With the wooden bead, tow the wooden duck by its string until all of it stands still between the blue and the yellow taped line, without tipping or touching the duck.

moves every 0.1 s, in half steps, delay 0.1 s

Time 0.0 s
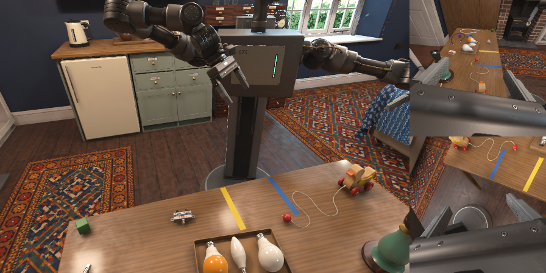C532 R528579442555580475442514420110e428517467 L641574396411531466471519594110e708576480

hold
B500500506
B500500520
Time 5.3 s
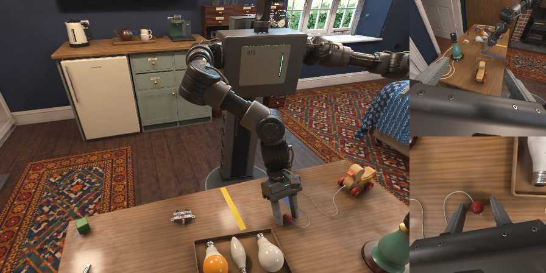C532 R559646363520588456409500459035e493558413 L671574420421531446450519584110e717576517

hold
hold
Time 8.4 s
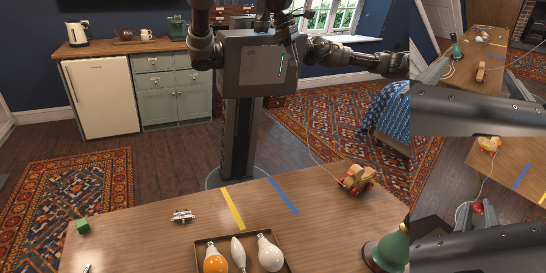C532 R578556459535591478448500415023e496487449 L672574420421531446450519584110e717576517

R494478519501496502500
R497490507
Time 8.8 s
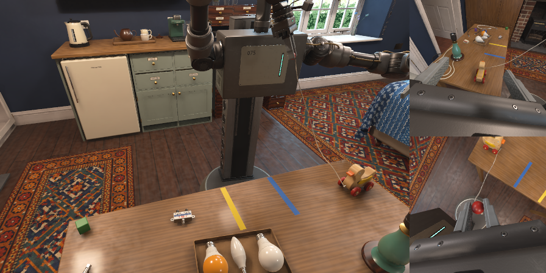C532 R577552463535592480450500413023e494484453 L672574420421531446450519584110e717576517

hold
hold
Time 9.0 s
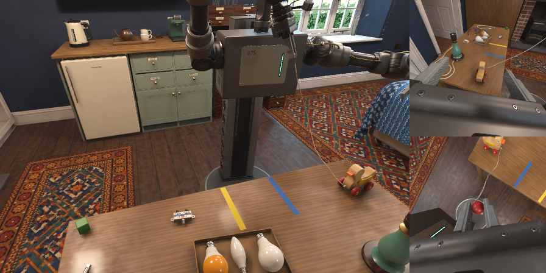C532 R577552463535592480450500413023e494484453 L671574420421531446450519584110e717576517

hold
hold
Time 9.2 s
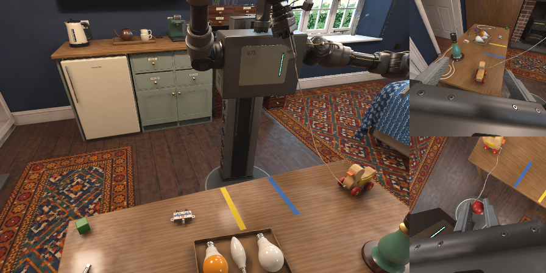C532 R577552463535592480450500413023e494484453 L671574420421531446450519584110e717576517

hold
hold
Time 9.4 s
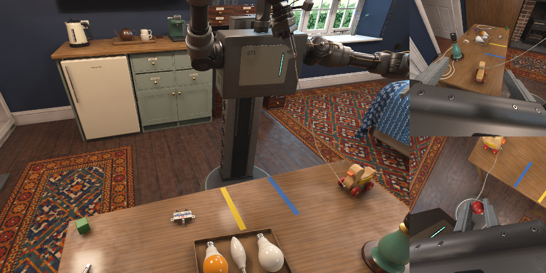C532 R577552463535592480450500413023e494484453 L671574420421531446450519584110e717576517

hold
hold
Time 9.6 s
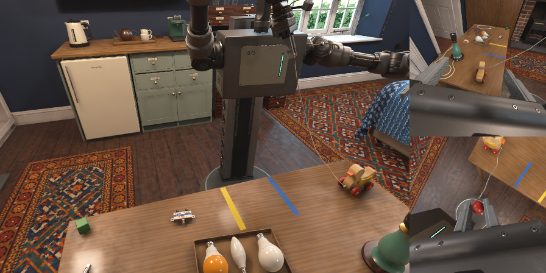C532 R577552463535592480450500413023e494484453 L671574420421531446450519584110e717576517

hold
hold
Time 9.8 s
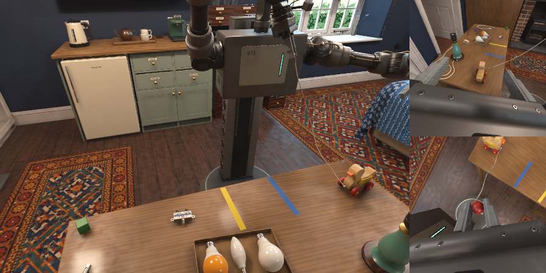C532 R577552463535592480450500413023e494484453 L671574420421531446450519584110e717576517

hold
hold
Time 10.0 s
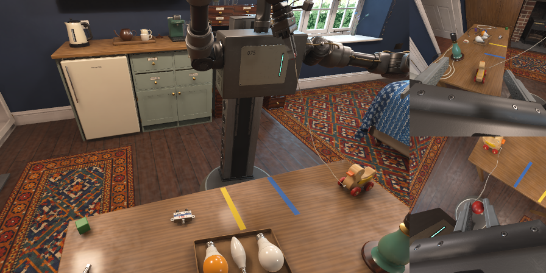C532 R577552463535592480450500413023e494484453 L671574420421531446450519584110e717576517

hold
hold
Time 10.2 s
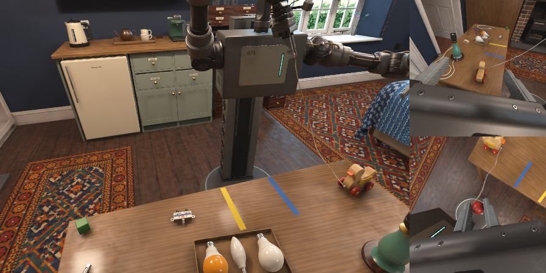C532 R577552463535592480450500413023e494484453 L671574420421531446450519584110e717576517

hold
hold
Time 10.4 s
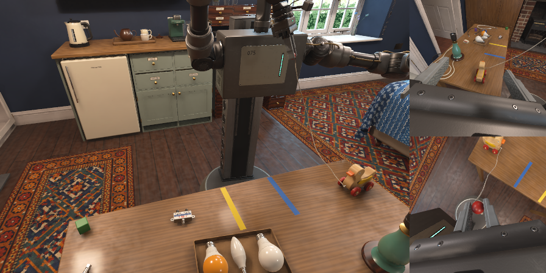C532 R577552463535592480450500413023e494484453 L671574420421531446450519584110e717576517

hold
hold
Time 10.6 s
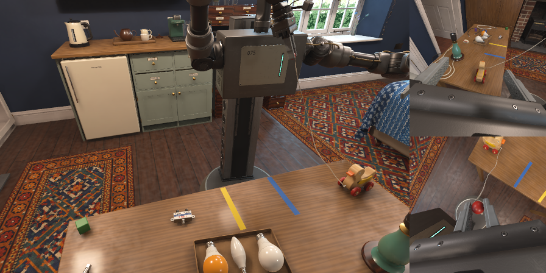C532 R577552463535592480450500413023e494484453 L671574420421531446450519584110e717576517

hold
hold
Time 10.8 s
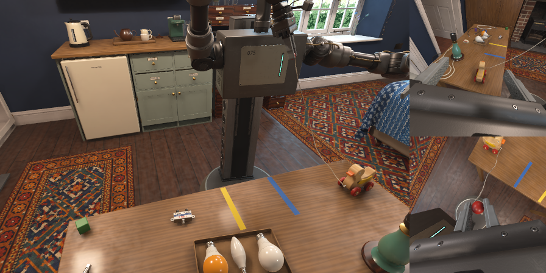C532 R577552463535592480450500413023e494484453 L671574420421531446450519584110e717576517

hold
hold
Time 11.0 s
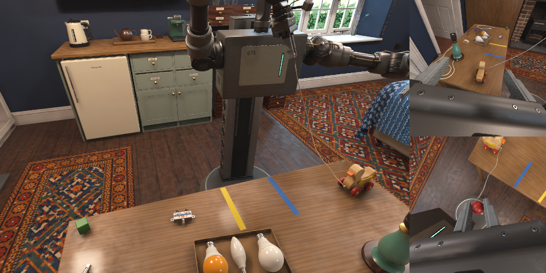C532 R577552463535592480450500413023e494484453 L671574420421531446450519584110e717576517

hold
hold
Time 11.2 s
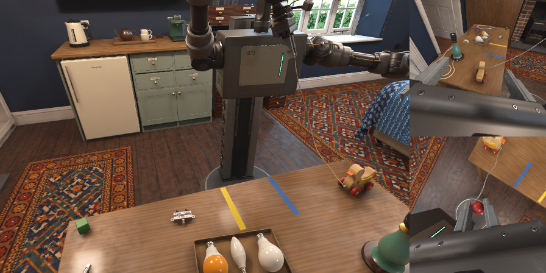C532 R577552463535592480450500413023e494484453 L671574420421531446450519584110e717576517

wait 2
R498498501
R496494505
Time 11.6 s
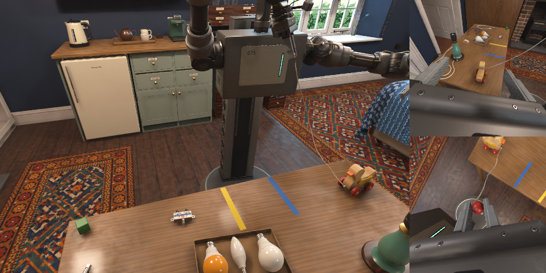C532 R577552463535592480450500413023e494484453 L671574420421531446450519584110e717576517

R494488509
R492484513
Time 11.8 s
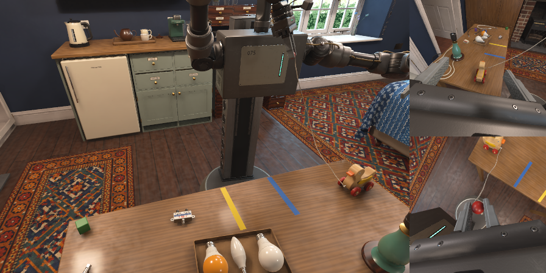C532 R576551464535592480450500413023e493483454 L671574420421531446450519584110e717576517

R492484513
R492484513
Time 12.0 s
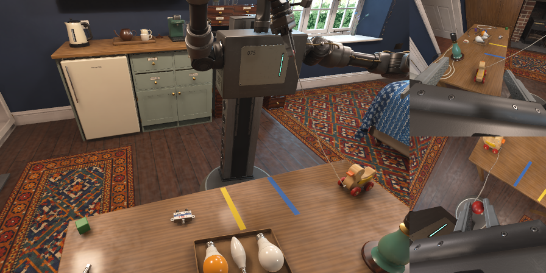C532 R575549465535592480450500413023e492482455 L671574420421531446450519584110e717576517

R495486511
R497488510
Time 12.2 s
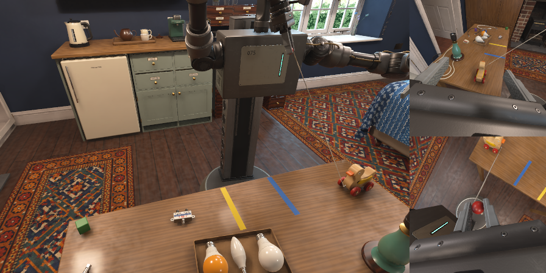C532 R575548466535591480450500413023e492482456 L671574420421531446450519584110e717576517

R497492507
hold
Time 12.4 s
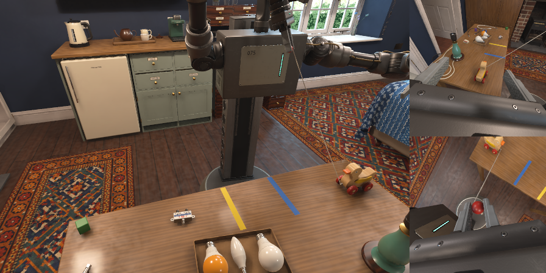C532 R574547467535592480450500413023e491481457 L671574420421531446450519584110e717576517

R498498501
hold
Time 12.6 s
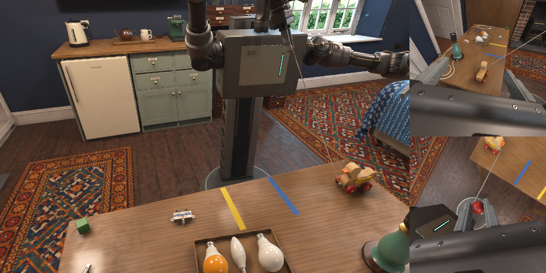C532 R574547467535592480450500413023e491481457 L671574420421531446450519584110e717576517

hold
hold
